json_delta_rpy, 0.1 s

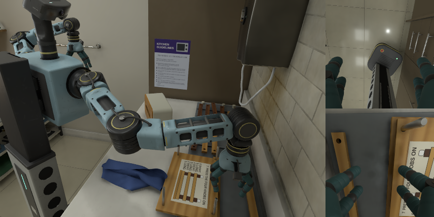R 154 -741 65, 0 0 -100, -41 91 0, 57, tips 19 -37 131, 19 36 131, -19 37 131, -19 -37 131. L 322 259 222, 0 0 -100, 48 -88 0, 112, tips 19 66 131, 19 -66 131, -19 -66 131, -19 66 131. Base. Camera -357 -864 563, 72 53 -45, 61 -80 2

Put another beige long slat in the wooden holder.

{"right": {"position": {"x": 0.8, "y": -3.9, "z": -0.1}, "grip": 0.59, "thumb": {"thumb_x": 0.0, "thumb_y": -2.6, "thumb_z": 0.0}, "index": {"index_x": 0.0, "index_y": 3.0, "index_z": 0.0}, "middle": {"middle_x": 0.0, "middle_y": 1.9, "middle_z": 0.0}, "ring": {"ring_x": 0.0, "ring_y": -2.0, "ring_z": 0.0}}}
